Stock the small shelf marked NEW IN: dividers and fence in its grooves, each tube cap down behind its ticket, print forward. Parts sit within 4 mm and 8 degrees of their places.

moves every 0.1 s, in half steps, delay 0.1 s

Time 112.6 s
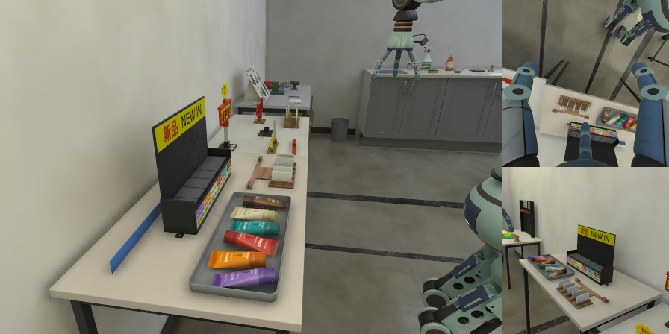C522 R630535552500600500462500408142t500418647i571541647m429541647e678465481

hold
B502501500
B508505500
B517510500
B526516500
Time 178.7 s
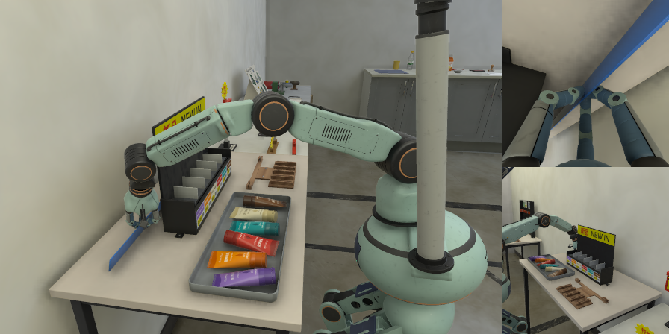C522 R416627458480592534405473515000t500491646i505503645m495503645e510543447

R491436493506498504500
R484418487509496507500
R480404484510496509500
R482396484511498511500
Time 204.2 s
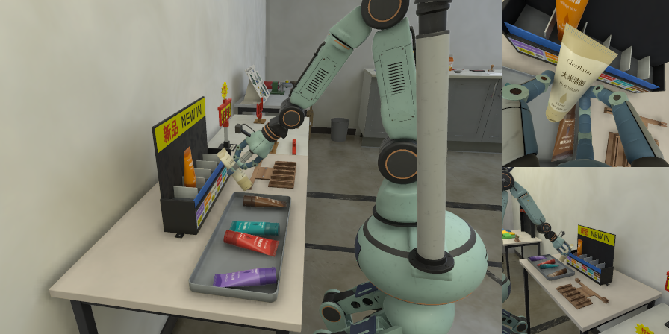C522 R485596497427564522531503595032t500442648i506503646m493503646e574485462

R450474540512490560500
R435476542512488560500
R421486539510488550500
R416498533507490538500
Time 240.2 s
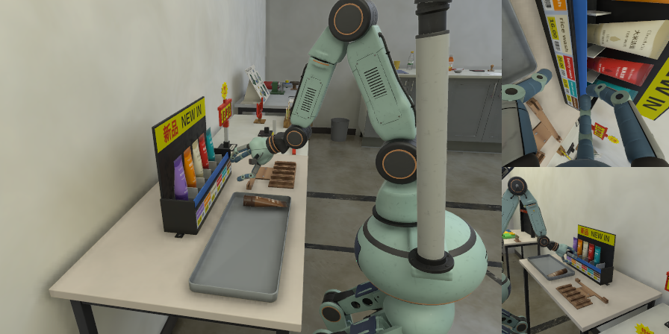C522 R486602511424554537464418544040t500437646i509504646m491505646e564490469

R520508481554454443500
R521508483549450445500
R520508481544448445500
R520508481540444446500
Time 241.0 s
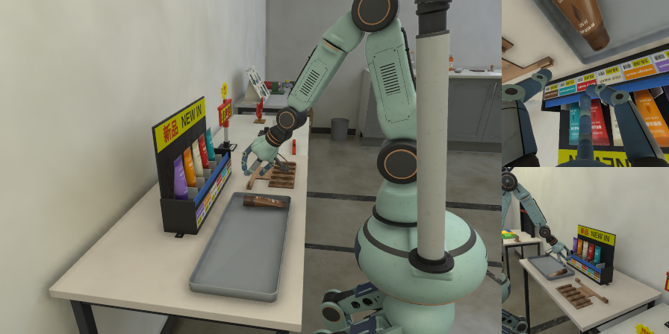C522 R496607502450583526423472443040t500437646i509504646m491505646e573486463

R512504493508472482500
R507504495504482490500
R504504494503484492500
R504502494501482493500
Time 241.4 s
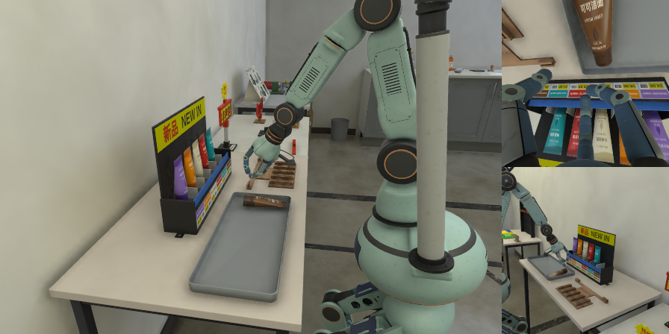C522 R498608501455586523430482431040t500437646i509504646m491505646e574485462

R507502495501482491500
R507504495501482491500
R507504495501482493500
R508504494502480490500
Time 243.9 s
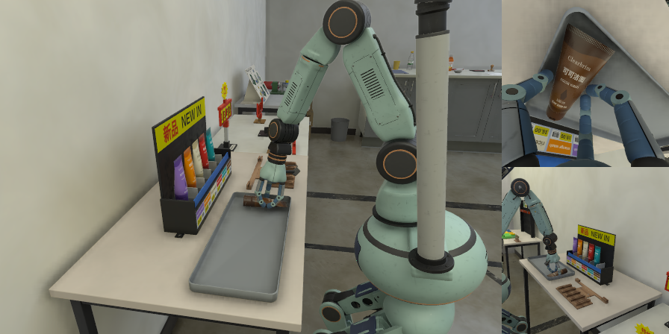C522 R510631487480598492494490401038t500439647i509504646m491505646e558493472

R500502500
Rt500497500
Rt500500501i498499500m502499500
Rt500514501i496499499m503498499
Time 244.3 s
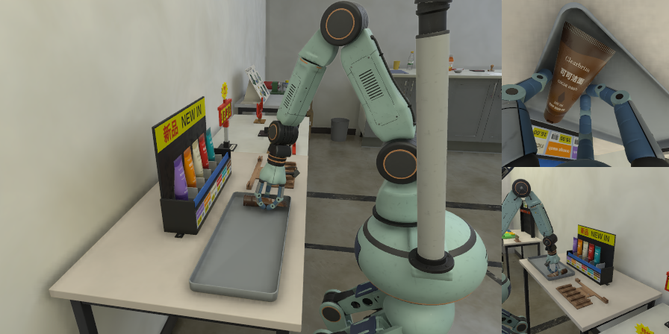C522 R510631487480598492494491401040t500436647i509504646m491505646e557494472

Rt500514500m503498499
Rt500511500i497499499
Ri496496498m503497498
Ri495494497m505494497
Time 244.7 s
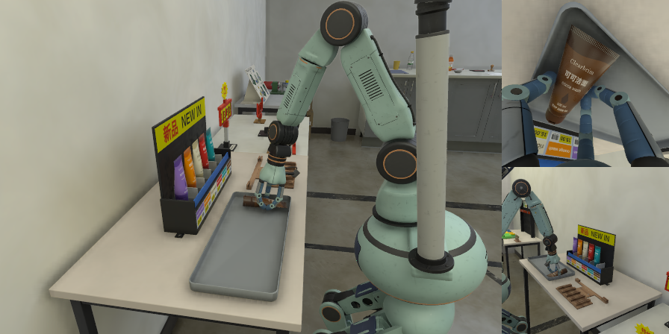C522 R510632487480598492494490401033t500445647i507506647m493506647e557494472

Ri495492496m505493496
Ri495491496m505492496
Ri496491496
Rm505493496
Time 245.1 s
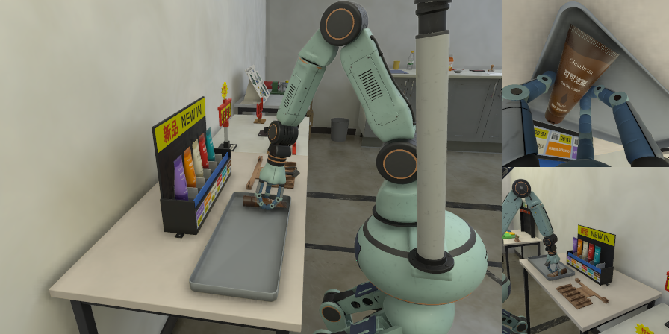C522 R510632487480598492494490401032t500443647i507503646m493503646e557494472

hold
hold
R501482497
R501464497498500501500
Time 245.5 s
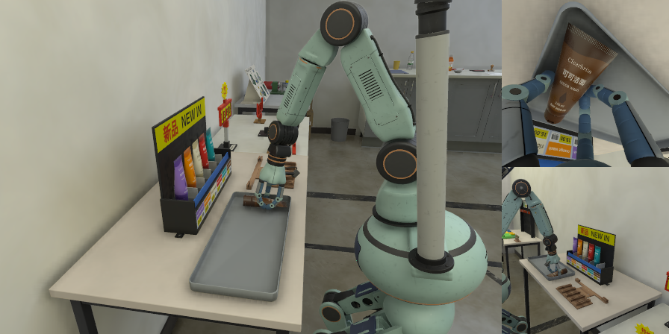C522 R510630487480598492494490401032t500442647i507502646m493502646e558493471

R498442501496506500500
R497426508493518499500
R494416528484540498500
R490418548475558497500
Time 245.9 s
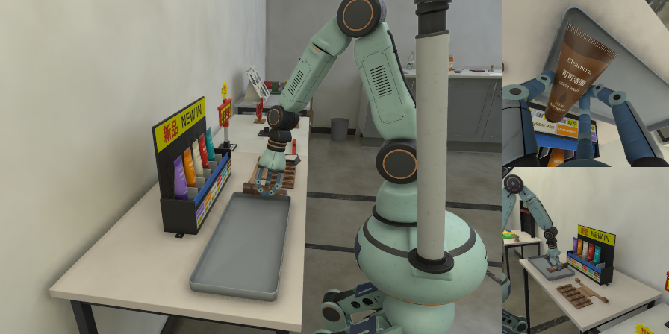C522 R510615489479597488478484404032t500442647i507502646m493502646e569488467

R482432562466570497500
R479448569459576500500
R476458573454576504500
R478464572453572507500
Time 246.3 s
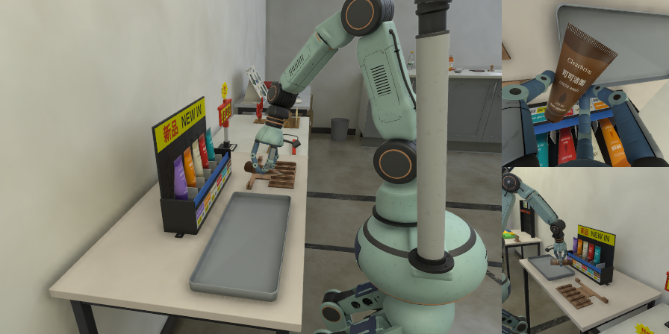C522 R505602503469591474433459438032t500442647i507502646m493502646e569488472

R478470572450572510500
R480472571449570513500
R482474570448568515500
R485478569446566516500
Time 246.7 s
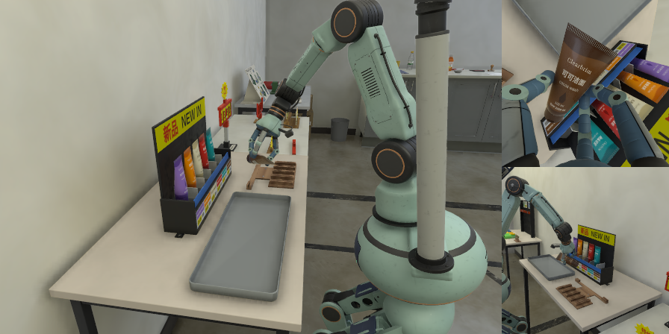C522 R499595518445575463420440499032t500442647i507502646m493502646e567493483

R484478572443566519500
R483480572444564521500
R480482576442562522500
R475484580442562522500
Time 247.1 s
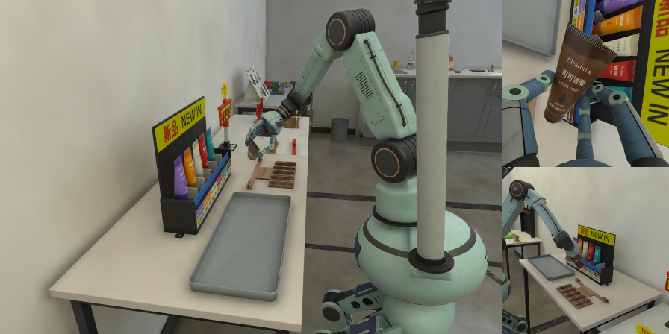C522 R495589535419549469443444560032t500442647i507502646m493502646e567499496

R469488582441560525500
R460492580439558525500
R445500577437554526500
R434508571439548525500
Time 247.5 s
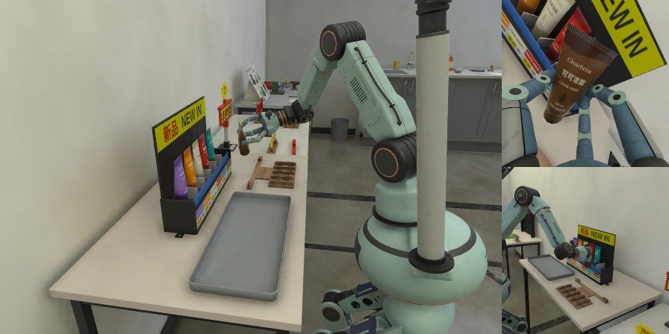C522 R485587553403523491485476596032t500442647i507502646m493502646e564507505

R425514559450540521500
R424516541463528515500
R439514519480514508500
R457510507
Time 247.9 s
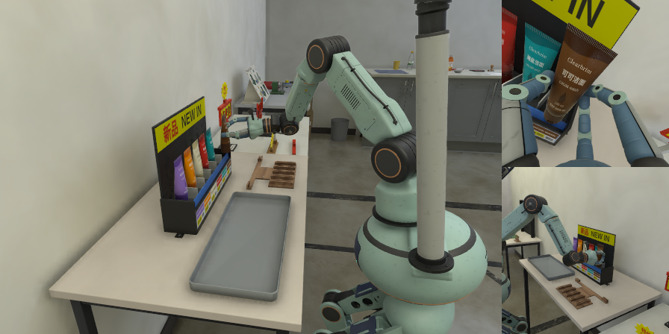C522 R470589564401511506507505600032t500442647i507502646m493502646e556516510

R477504501500502500500
hold
R497500499
hold
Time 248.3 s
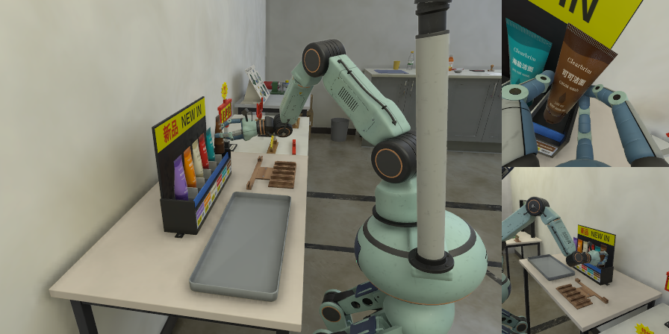C522 R467590564401511507508505600032t500442647i507502646m493502646e554517510

hold
hold
R492508501t500506500i498496498m501501500
R484520502499500503500
R482528503
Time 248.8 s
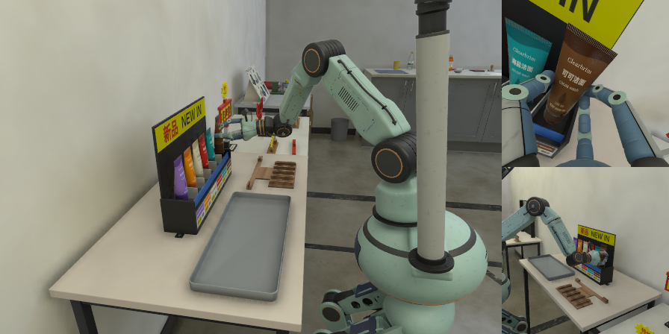C522 R466591565401511507508505600032t500442647i507503646m493503646e553519511

R484530504499502503500m502499499
R490526502t500505500
R496522500m501499499
R500512500
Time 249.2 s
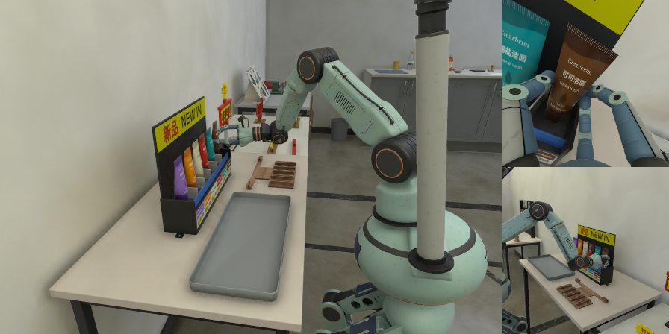C522 R463597565401509508509506599033t500442647i507503646m493503646e550524513

R503508501
R501506502500500500500
R501506502
Ri496496497
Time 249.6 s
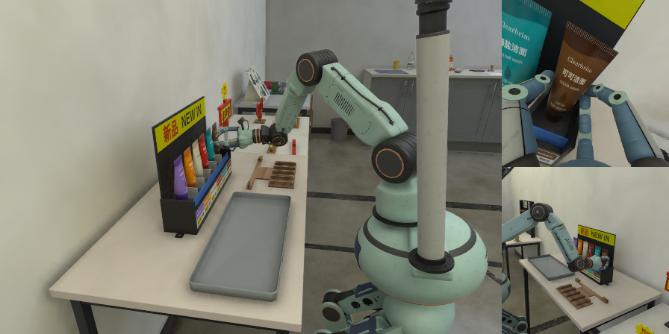C522 R463598565401509508509506599033t500441647i508502646m493503646e550524513

hold
Rt500494499i502501500m498502501
Rm497503501
Rt500494499
